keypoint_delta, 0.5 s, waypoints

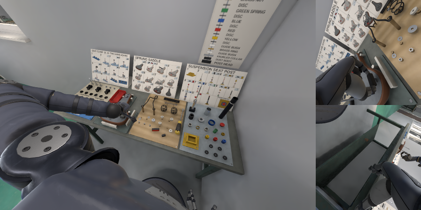R 233 746 -11, 52 30 80, -86 22 47, 96, tips 15 -12 123, 21 106 124, 4 106 125, -13 107 122, -28 104 102. L -225 573 417, -32 94 10, -31 0 -95, 20, tips 15 -23 124, 14 -71 125, 6 -45 63, -10 -42 56, -22 -42 51. Head 32 49. Camera 1448, 0 75 66, 100 0 0

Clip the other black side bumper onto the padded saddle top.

R501501500499498501498499499t500500500r500500500 L494504504504500514495500485t504463486i507536485m500500500r501501501l501500500
